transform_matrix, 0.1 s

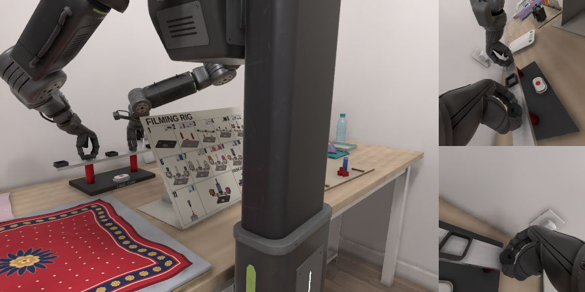R 593 -99 111, -1 1 -100, 93 -36 -1, 21, tips 10 21 104, 20 56 105, 5 54 105, -8 34 49, -18 34 44. L 585 74 111, 0 3 -100, -32 95 3, 22, tips 11 -23 104, 20 -57 105, 5 -58 105, -8 -34 48, -18 -34 44. Base. Camera -362 472 356, 66 -72 -22, -74 -67 1
right matrix: 0.362 0.932 -0.005 0.593 0.932 -0.362 0.010 -0.099 0.008 -0.009 -1.000 0.111; gripper: 0.021; thumb: 0.010 0.021 0.104; index: 0.020 0.056 0.105; middle: 0.005 0.054 0.105; ring: -0.008 0.034 0.049; little: -0.018 0.034 0.044
left matrix: -0.946 -0.323 -0.002 0.585 -0.323 0.946 0.026 0.074 -0.006 0.025 -1.000 0.111; gripper: 0.022; thumb: 0.011 -0.023 0.104; index: 0.020 -0.057 0.105; middle: 0.005 -0.058 0.105; ring: -0.008 -0.034 0.048; little: -0.018 -0.034 0.044
base: 0.000 0.000 0.000

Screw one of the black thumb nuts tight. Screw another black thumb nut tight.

right matrix: 0.497 0.868 -0.002 0.593 0.868 -0.497 0.004 -0.098 0.003 -0.004 -1.000 0.112; gripper: 0.022; thumb: 0.010 0.022 0.104; index: 0.020 0.058 0.105; middle: 0.005 0.055 0.105; ring: -0.008 0.034 0.050
left matrix: -0.984 -0.181 -0.004 0.585 -0.181 0.984 0.005 0.073 0.003 0.006 -1.000 0.112; gripper: 0.024; thumb: 0.011 -0.022 0.104; index: 0.020 -0.058 0.105; middle: 0.005 -0.059 0.105; ring: -0.008 -0.034 0.049
